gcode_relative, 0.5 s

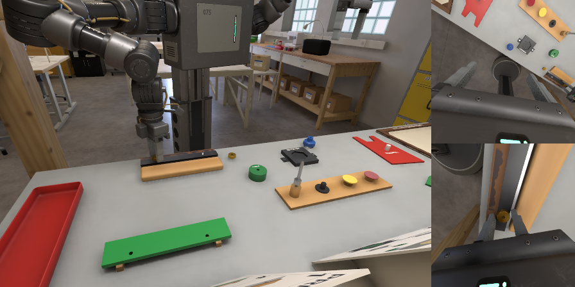R 350 -394 41, 0 0 -100, 99 11 0, 34. L 546 185 385, 0 0 -100, 0 -100 0, 110. Camera 930 -590 414, -70 52 -49, 58 81 3

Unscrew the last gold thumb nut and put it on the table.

T1 G91 G1 X0.7 Y0.2 Z-0.7 A0.1 B-0.1 C-60.3 S34.2
